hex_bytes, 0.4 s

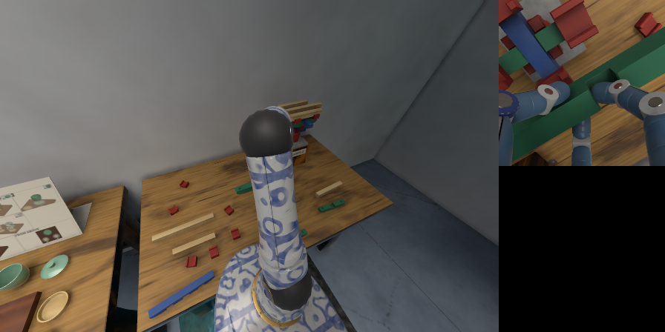R 81 583 498, -17 98 -7, -80 -10 60, 24, tips 0 -21 145, 16 9 145, -18 10 145. Base. Head -24 45. Camera 803, 0 70 71, 100 0 0

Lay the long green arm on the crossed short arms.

7554E981F8017FF80DF038008107F480D7FA80C800800800800800800800800
